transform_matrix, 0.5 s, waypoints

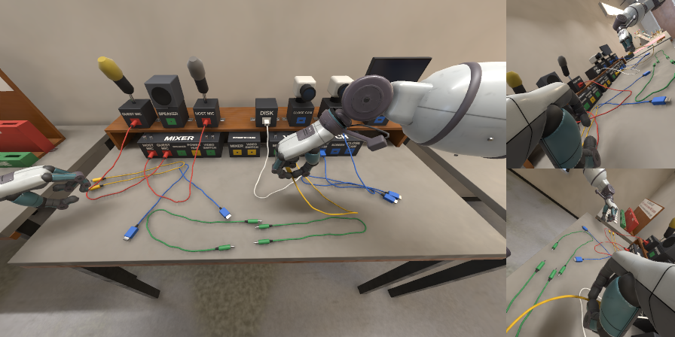R 577 -108 116, 4 -1 -100, 1 100 0, 0, tips 24 47 133, 28 66 136, 9 54 85. L 550 510 66, 31 -39 -87, -54 68 -50, 9, tips 24 -37 133, 26 -79 136, 8 -54 93. Base. Head 0 45. Camera 247 0 478, 71 0 -71, 0 -100 0
right matrix: -0.999 0.013 0.041 0.577 0.013 1.000 -0.005 -0.108 -0.041 -0.005 -0.999 0.116; gripper: 0.000; thumb: 0.024 0.047 0.133; index: 0.028 0.066 0.136; middle: 0.009 0.054 0.085
left matrix: -0.783 -0.537 0.314 0.550 -0.623 0.678 -0.390 0.510 -0.003 -0.501 -0.865 0.066; gripper: 0.009; thumb: 0.024 -0.037 0.133; index: 0.026 -0.079 0.136; middle: 0.008 -0.054 0.093
base: 0.000 0.000 0.000
head: 0.000 0.785

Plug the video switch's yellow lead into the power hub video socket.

right matrix: -0.991 0.132 0.033 0.621 0.132 0.991 0.001 -0.009 -0.032 0.006 -0.999 0.057; thumb: 0.024 0.050 0.131; index: 0.028 0.062 0.134; middle: 0.009 0.055 0.085
left matrix: -0.782 -0.537 0.316 0.550 -0.623 0.678 -0.391 0.510 -0.004 -0.502 -0.865 0.067; thumb: 0.024 -0.037 0.134; middle: 0.008 -0.054 0.092
